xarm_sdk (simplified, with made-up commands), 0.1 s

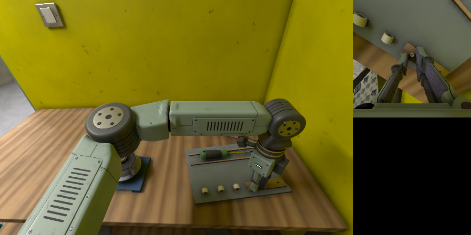R 713 -271 33, 0 0 -100, 87 -49 0, 16. Base. Camera 359 -165 511, 75 30 -58, 33 -94 -6
arm.set_servo_cartesian([713.4, -271.0, 33.0, 179.9, 0.0, 60.6])
arm.set_gripper_position(110)
base.move(0.0, 0.0, 0.0)

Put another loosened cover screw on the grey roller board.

arm.set_servo_cartesian([713.2, -270.0, 45.0, 180.0, 0.0, 60.6])
